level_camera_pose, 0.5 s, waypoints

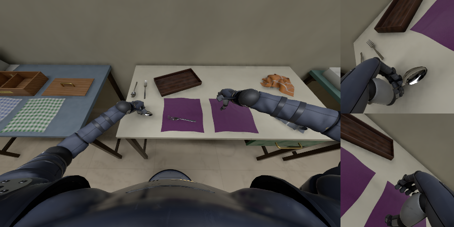R 296 529 414, 0 100 9, 0 -9 100, 60, tips 15 9 124, 21 85 126, 4 84 125, -12 85 122, -27 84 111. L -197 662 432, 1 100 0, -23 0 -97, 0, tips 15 -39 124, 23 -53 125, 6 -55 125, -10 -40 59, -21 -40 54. Base. Head 0 57. Camera 1524, 0 84 54, 100 0 0
R574632353500600509500491600060t500500500i500500500m500500500r500500500l500500500 L451665358501600500477500403000t500500500i500500500m500500500r500500500l500500500 B500500500 E500500

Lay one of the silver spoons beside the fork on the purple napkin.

Rt500501500l499504499 L451663358501600500477500403000t501494498i500503499m500502499r500499499l500499499
